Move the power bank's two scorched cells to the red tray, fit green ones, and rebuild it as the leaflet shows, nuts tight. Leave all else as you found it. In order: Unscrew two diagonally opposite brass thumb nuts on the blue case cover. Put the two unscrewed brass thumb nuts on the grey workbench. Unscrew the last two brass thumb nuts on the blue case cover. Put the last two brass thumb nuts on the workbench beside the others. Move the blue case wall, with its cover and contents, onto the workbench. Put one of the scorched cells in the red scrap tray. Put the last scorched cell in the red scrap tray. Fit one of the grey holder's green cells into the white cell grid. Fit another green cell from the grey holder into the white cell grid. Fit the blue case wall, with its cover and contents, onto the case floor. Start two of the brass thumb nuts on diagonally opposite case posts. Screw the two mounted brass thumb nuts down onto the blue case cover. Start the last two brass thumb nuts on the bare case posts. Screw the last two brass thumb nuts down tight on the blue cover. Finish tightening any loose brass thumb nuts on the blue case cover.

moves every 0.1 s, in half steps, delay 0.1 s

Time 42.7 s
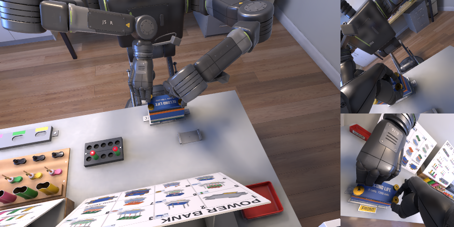C554 R477642370499600500496500400007t516530624i515561625m507543570r490540562l479540556e406567378 L505642365500600500531500405007t515469624i516438625m507456572r490460564l479461558e560590396

R499498503500426500500m500500497r500500497l500500498 L501498502500426500500m500500497r500500497l500500498
R499498503500426500500i501492498m500500497r500501497l500501498 L500498500498426501500m500500497r500500497l500500498e555488536
R498498501500426500500t499508498i502490497m500500497l500501498 L500498500499426503500t501494498i501507498m500500497r500500497l500500498
R498498501499426498500t499510498i502488497m500500497l500501498 L501496502499426503500t501492498i501509497m500500497l501499498
R499498503500426500500t499511497i502487496m500501498r500501499e448528515 L501498502500426500500t501491498i501511497m500500497r500499497l500499498e548482543
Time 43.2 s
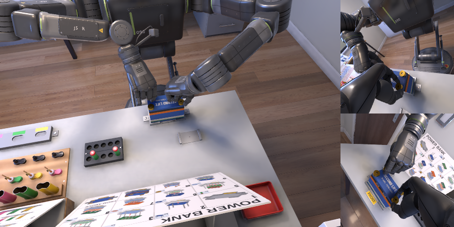C554 R477642370499600500559500420007t516531624i515562625m507544566r490541558l478541553e386574381 L505642365501600500583499445007t515469624i516438625m507456567r490460560l479461555e574588404

R499498503500426500500t499513496i502485495m500501498l500501499 L501498502500426500500t502489497i501512496m500500497l500499498
R498498501502426499500t500514496i503483494r500501499 L503498501498426501500t503487496i502514495e538466545
R498498501502426499500r499501499 L503498501498426501500t503486496i502515495m500499498r500499499l500499499
R498498501500426500500r499501499 L503498501500426500500l500499499e515448542
R499498503500424500500r500501499 L503498501500426500500r499499499
